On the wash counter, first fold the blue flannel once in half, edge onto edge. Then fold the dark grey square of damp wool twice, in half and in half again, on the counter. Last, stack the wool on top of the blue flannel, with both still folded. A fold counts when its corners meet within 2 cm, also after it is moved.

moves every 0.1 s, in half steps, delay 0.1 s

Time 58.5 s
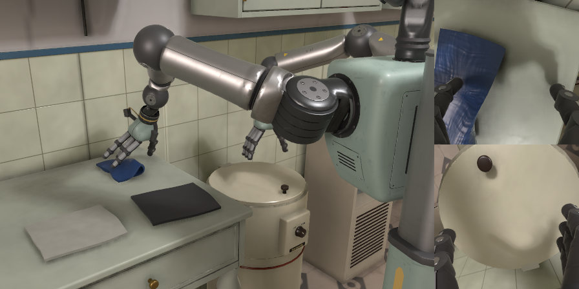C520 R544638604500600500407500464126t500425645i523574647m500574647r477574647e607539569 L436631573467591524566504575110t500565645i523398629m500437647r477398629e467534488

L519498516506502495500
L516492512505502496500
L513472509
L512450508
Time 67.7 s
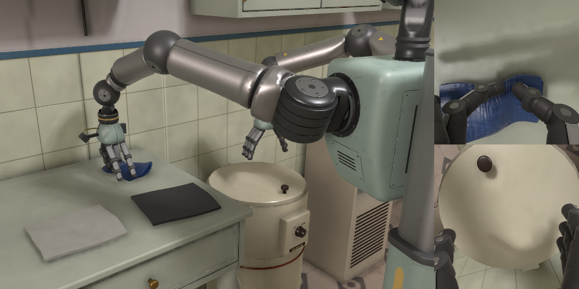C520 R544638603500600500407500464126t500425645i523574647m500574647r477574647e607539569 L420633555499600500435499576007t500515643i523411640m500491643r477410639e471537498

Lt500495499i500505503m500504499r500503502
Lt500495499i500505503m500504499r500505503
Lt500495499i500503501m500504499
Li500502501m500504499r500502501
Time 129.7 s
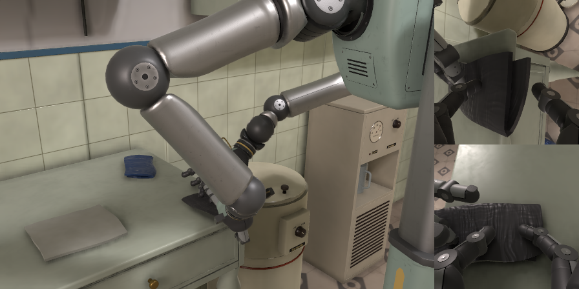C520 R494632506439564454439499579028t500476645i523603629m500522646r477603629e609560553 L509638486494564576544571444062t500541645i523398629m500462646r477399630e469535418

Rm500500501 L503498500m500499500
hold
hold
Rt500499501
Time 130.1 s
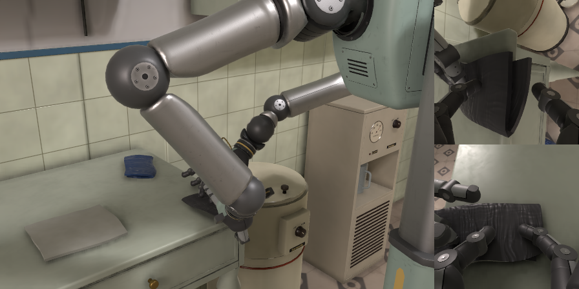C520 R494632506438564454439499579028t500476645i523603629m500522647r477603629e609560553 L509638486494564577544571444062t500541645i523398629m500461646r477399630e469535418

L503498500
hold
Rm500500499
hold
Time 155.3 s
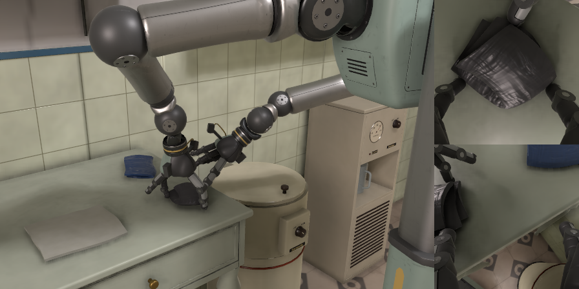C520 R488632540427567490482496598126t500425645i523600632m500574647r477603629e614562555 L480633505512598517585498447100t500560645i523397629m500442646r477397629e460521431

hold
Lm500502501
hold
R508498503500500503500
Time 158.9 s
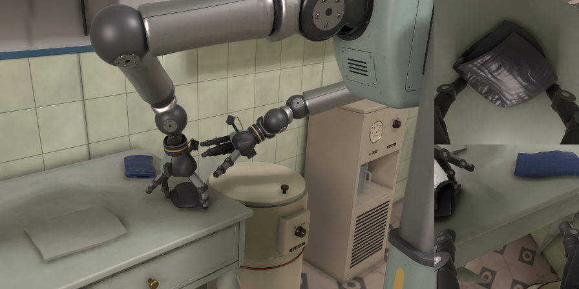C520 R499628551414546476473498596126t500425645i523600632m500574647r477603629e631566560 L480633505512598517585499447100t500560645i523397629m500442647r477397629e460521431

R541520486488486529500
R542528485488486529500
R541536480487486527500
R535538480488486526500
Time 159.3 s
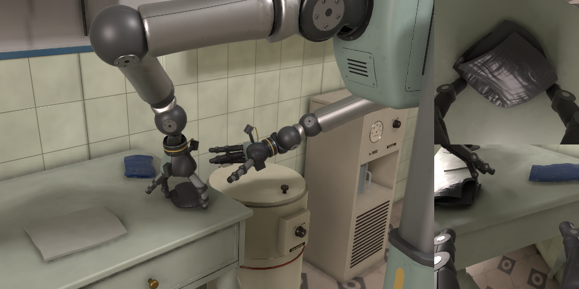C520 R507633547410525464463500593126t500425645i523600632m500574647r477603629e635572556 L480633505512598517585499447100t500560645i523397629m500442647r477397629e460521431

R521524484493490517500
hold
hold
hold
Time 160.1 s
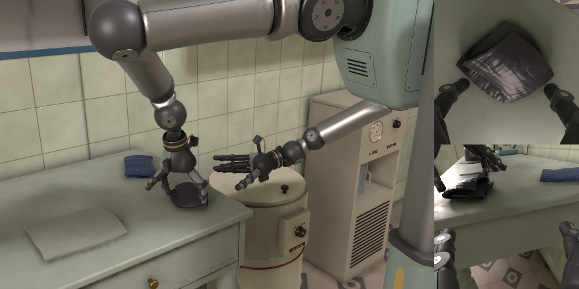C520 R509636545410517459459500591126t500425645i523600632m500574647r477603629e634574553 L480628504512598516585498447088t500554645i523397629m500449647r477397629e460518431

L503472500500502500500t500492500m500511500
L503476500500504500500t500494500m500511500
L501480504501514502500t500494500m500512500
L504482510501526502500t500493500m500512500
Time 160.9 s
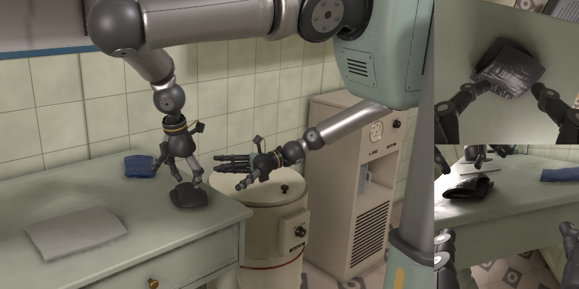C520 R509636545410518459459500591126t500425645i523600632m500574647r477603629e634574553 L480621508515598514566501425045t500538645i523397629m500476647r477397629e460518432

L504508505501516502500t500488500m500503500
L503524500t500488500m500502500
L503530497t500496499i500501501m500509498r500501501
L503526497t500499500i500501500m500501500r500500499
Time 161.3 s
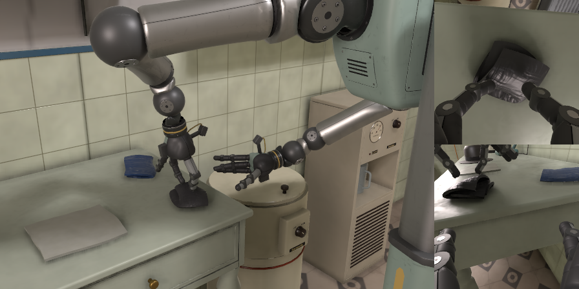C520 R509636545410518459459500591126t500425645i523600632m500574647r477603629e634574553 L481625509516598514561501421028t500526645i523397629m500480646r477397629e460523433

L502522499t500498500r500500499
L502518499t500496499m500503499r500500499
L503510497t500491498i500501500m500512496r500502502
Lt500487496i500502502m500519493r500504504
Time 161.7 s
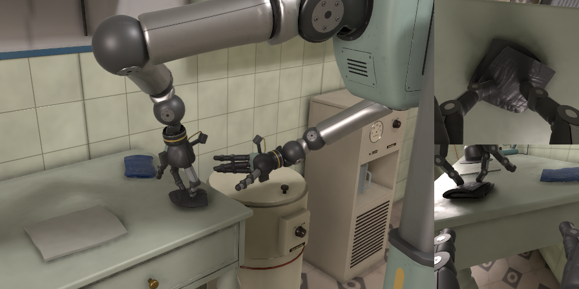C520 R509636545410518459459500591126t500425645i523600632m500574647r477603629e634574553 L481629509516598514561501421022t500524644i523403634m500484645r477398629e460525433

Lt500490497i500504503m500514495r500506505
Lt500495499i500505503m500505499r500506505
Lt500499501i500505503m500498503r500506505
Lt500501501i500505503m500496503r500507505
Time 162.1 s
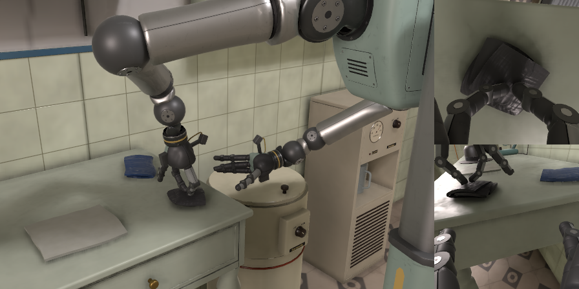C520 R509636545410518459459500591126t500425645i523600632m500574647r477603629e634574553 L481629509516598514561501421003t500516642i523409638m500495642r477405635e460525433

Lt500501502i500505503m500496503r500507504
Li500503502m500496502r500505503
L503500500t500501501i500498499m500496502r500500501
L501504502i500495497r500496498
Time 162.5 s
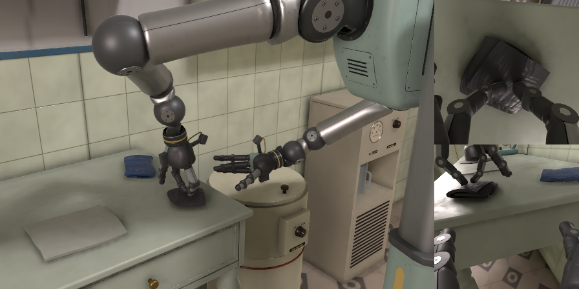C520 R509636545410517459459500591126t500425645i523600632m500574647r477603629e634574553 L481629509516598514561502421006t500516644i523412640m500493644r477410639e460525433

L501506502i500494496r500495497
L503506500i500494495m500497502r500493494
L502506499i500494496
L502508499t500501501i500495496m500496502r500493494
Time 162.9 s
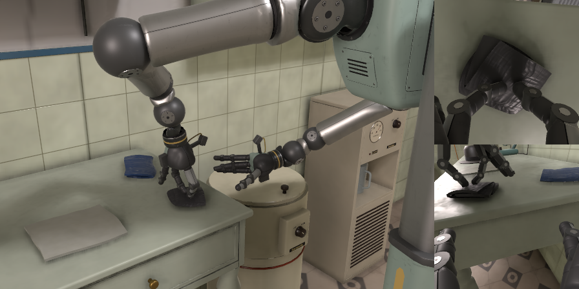C520 R509636545410517459459500591126t500425645i523600632m500574647r477603629e634574553 L480630509516598514561502421006t500517644i523406636m500493644r477407637e460526434

L503496500r500493495
Li500498498
hold
Li500494495
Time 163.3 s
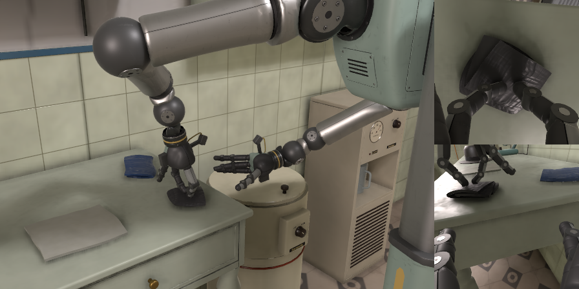C520 R509636545410517459459500591126t500425645i523600632m500574647r477603629e634574553 L480630510516598514561501421006t500517644i523404635m500493644r477401632e460526434

Lm500497502
hold
L505500496501510502500
L506500492503524503500
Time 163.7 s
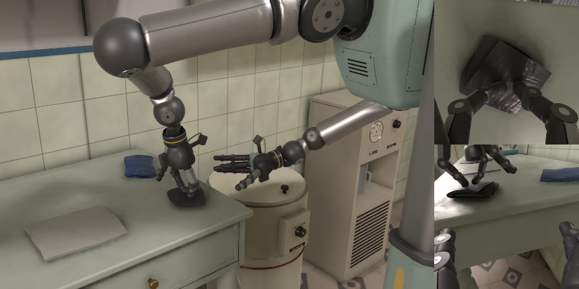C520 R509636545410517459459500591126t500425645i523600631m500574647r477603629e634574553 L480630509516598514559502419006t500517644i523401632m500493645r477400631e460526434

L509500489501534504500
L511500485501540504500t500500501
L512500487501540504500
L511502485501540504500
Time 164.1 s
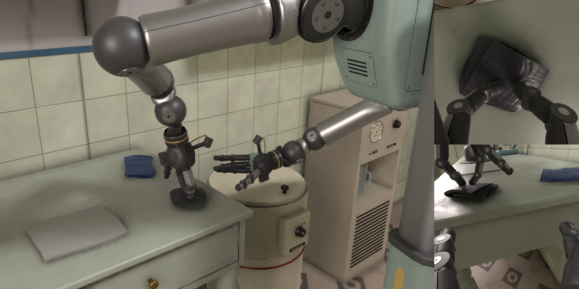C520 R509636545410517459459500591126t500425645i523600631m500574647r477603629e634574553 L482629507516598511535505406008t500516645i523401632m500491646r477400631e460526434

L511500485501540504500
Ri500504496 L511500485501538504500
L511502488500538506500m500501500
L509502487500540506500
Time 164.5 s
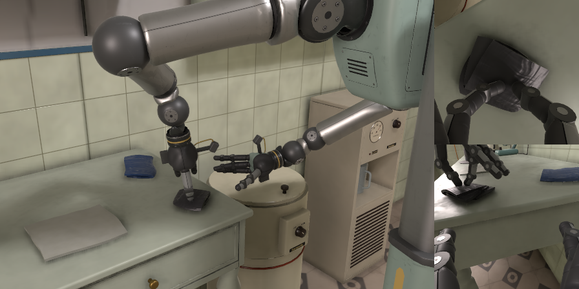C520 R509636545410517459459500591126t500425645i523600631m500574647r477603629e634574553 L483629505515598508510507401008t500516645i523401632m500490646r477400631e460525434

L511502485501540504500
L512502484501540504500
L512502484500540503500
L512500487500540503500
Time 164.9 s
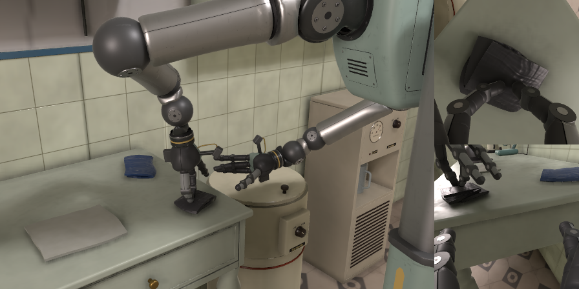C520 R509636545410517459459500591126t500425645i523600631m500574647r477603629e634574553 L485630502514599505478508403007t500516645i523401632m500491646r477400631e460526434

L511502488501540504500
L509502487502538506500t500500499
L511502485501538504500
L512502484500540506500
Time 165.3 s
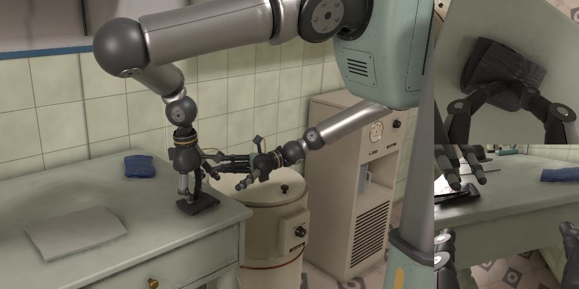C520 R509636545410517459459500591126t500425645i523600631m500574647r477603629e634574553 L486630500511599503451508413006t500515644i523401632m500491646r477400631e460526434

L511502485500540506500
L511502485501540504500t500500501
L512502487501540504500
L512502487501540504500
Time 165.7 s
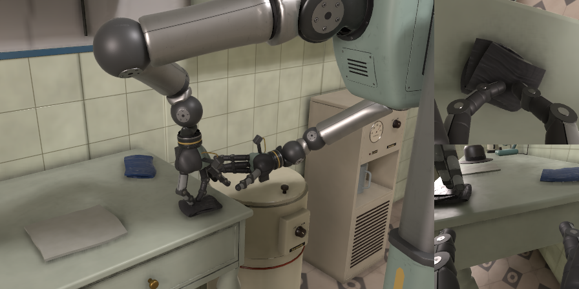C520 R509636545410517459459500591126t500425645i523600631m500574647r477603629e634574553 L488630498508600501428507431006t500516645i523401632m500492645r477400631e460526434

L511502485501540504500
L511502485501540504500
L511502485501538504500
L511504485500538506500
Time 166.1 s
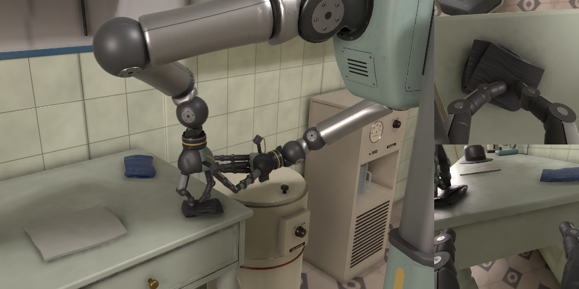C520 R509636545410517459459500591126t500425645i523600631m500574647r477603629e634574553 L489630495505600501411505455006t500516645i523401632m500492645r477400631e460526434

L511504485500540506500
L511502485501540504500
L509502487500532503500
hold
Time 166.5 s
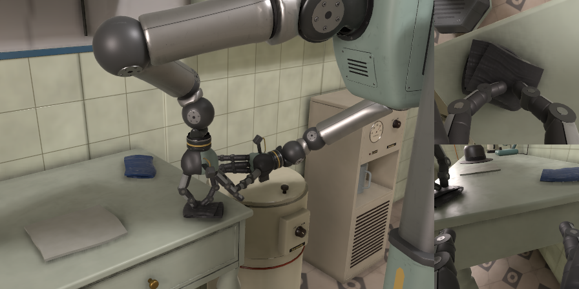C520 R509636545410517459459500591126t500425645i523600631m500574647r477603629e634574553 L491630493502600501402502478006t500516645i523401632m500493645r477400631e460526433

L505502496500504500500
hold
hold
hold
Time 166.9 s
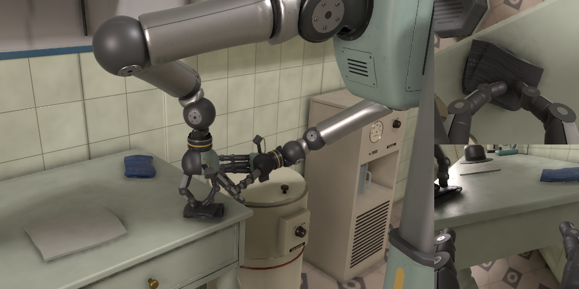C520 R509636545410517459459500591126t500425645i523600631m500574647r477603629e634574553 L491630493502600501402502482005t500516645i523401632m500493645r477400631e460525433

L503498497
L503492497
L503484497
L503480497
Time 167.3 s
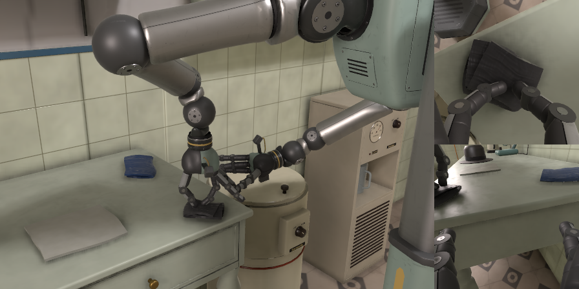C520 R509636545410517459459500591126t500425645i523600631m500574647r477603629e634574553 L491628493502600500402502482006t500516645i523401632m500492645r477400631e460524433

L503484497
hold
Lt500499500i500496496m500495501r500498498
Lt500503500m500492501
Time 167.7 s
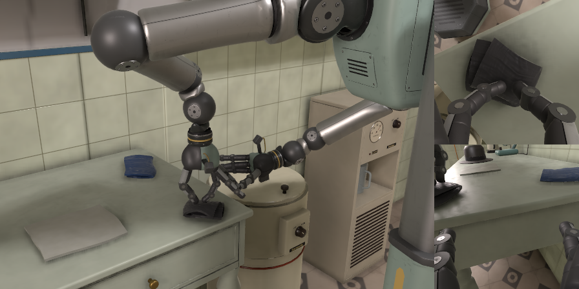C520 R509636545410517459459500591126t500425645i523600631m500574647r477603629e634574553 L491626493502600500402502482006t500516645i523401632m500492646r477400631e460523433

Lt500506500m500489501r500498498
Lt500507500m500491500
hold
hold
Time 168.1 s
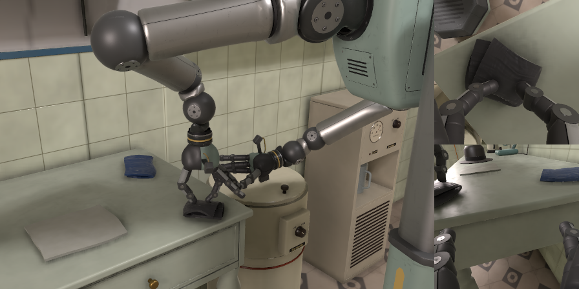C520 R509636545410518459459500591126t500425645i523600631m500574647r477603629e634574553 L491626493502600500402502482023t500521645i523400632m500480647r477398629e460523433

L504486489501510502500
L504476480501518502500t500504500m500496500
L506474474498522501500t500507500m500493500
L505476472498522501500t500510500m500490500
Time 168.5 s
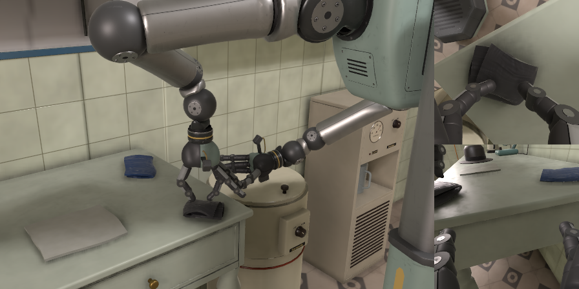C520 R509636545410517459459500591126t500425645i523600631m500574647r477603629e634574553 L491623490501600501400501491028t500524645i523400632m500478647r477398629e460519431

L505476472500522503500t500512500m500489500
L506478474500520503500t500512500m500488500
L505486485500512500500t500513500m500488500
Lt500513500m500488500
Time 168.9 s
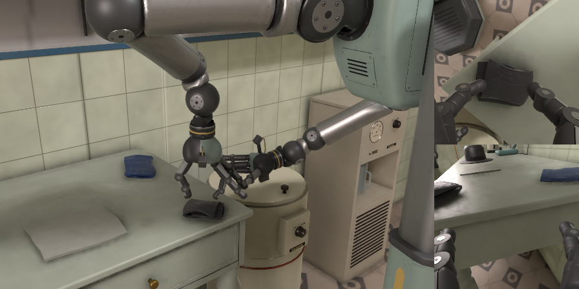C520 R509636545410517459459500591126t500425645i523600631m500574647r477603629e634574553 L492619484499600500400499506053t500536645i523400632m500465647r477398629e460511429

Lt500513500m500488500
Lt500513500m500488500
Lt500513500m500488500
L502498499t500512500m500488500
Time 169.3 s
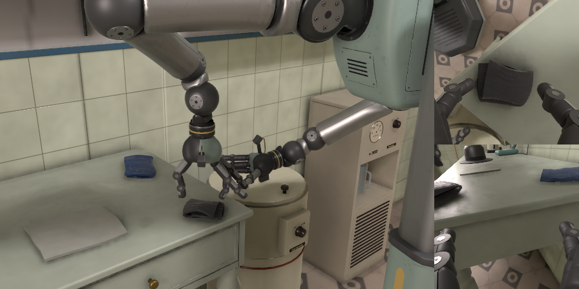C520 R509636545410518459459500591126t500425645i523600631m500574647r477603629e634574553 L492619484500600500400500507086t500552646i523400632m500449647r477398629e460510429

Lt500512499m500488499
Lt500513499m500489499
Lm500493500
Lm500496500
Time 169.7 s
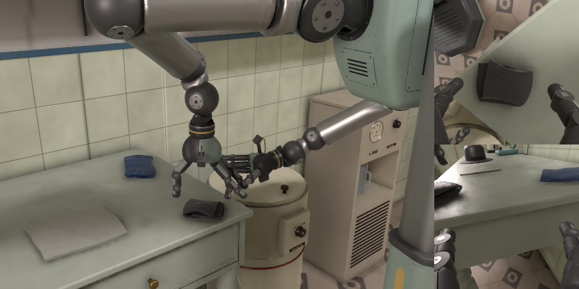C520 R509636545410518459459500591126t500425645i523600631m500574647r477603629e634574553 L492619484500600500400500507112t500566645i523400632m500435646r477398629e460509429

Lt500502500
hold
L503502500t500499500m500501500
L502510506
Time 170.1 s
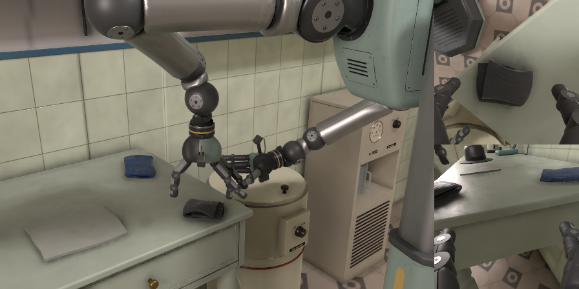C520 R509636545410517459459500591126t500425645i523600631m500574647r477603629e634574553 L492619484500600500400500507115t500567645i523400632m500434647r477398629e460510429

L501518510
L501520510
L501518507
L501518504498498501500
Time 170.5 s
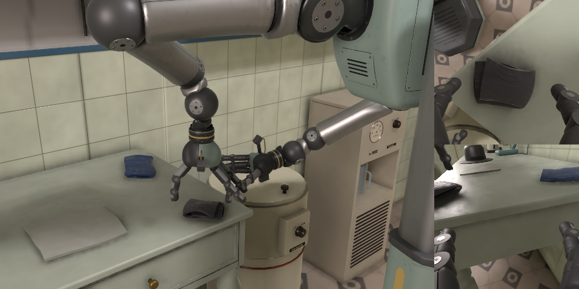C520 R509636545410518459459500591126t500425645i523600631m500574647r477603629e634574553 L491623487500600500400500507113t500566645i523400632m500435647r477398629e460515430

L501520502
L503520500
L503520497
L503520497
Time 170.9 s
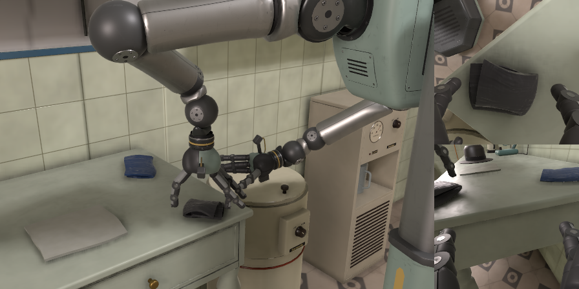C520 R509636545410518459459500591126t500425645i523600631m500574647r477603629e634574553 L491628487500600499400500506113t500566645i523400632m500435647r477398629e460520431

L502520499
L502520499
L502516499
hold
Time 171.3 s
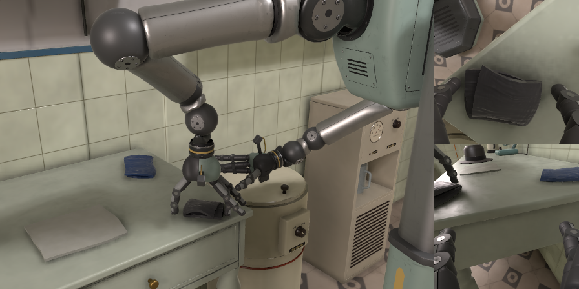C520 R509636545410518459459500591126t500425645i523601631m500574647r477603629e634574553 L491633487500600499400500506113t500566645i523400632m500435647r477398629e460523431

hold
hold
hold
Lt500499500i500497497m500502500
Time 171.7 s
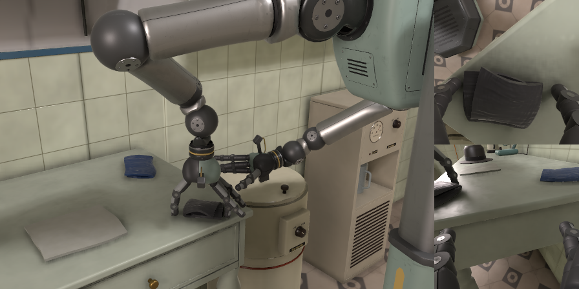C520 R509636545410517459459500591126t500425645i523601631m500574647r477603629e634574553 L491633487500600500400500506113t500566645i523400632m500435647r477398629e460523431

Lt500496500m500505500
Lt500492500m500508500
Lt500490500m500505500
Lt500492500m500505500
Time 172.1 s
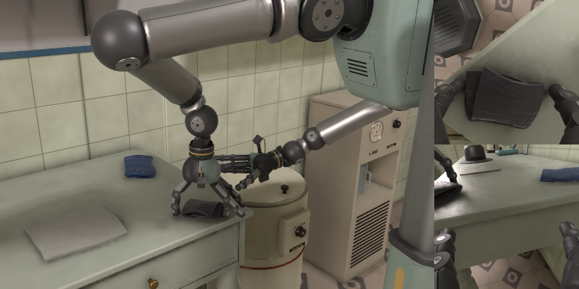C520 R509636545410518459459500591126t500425645i523601631m500574647r477603629e634574553 L491633487500600500400500506102t500561645i523401632m500441646r477398629e460523431

Lm500505500
Lt500501500m500505500
Lt500500499
Lt500499499
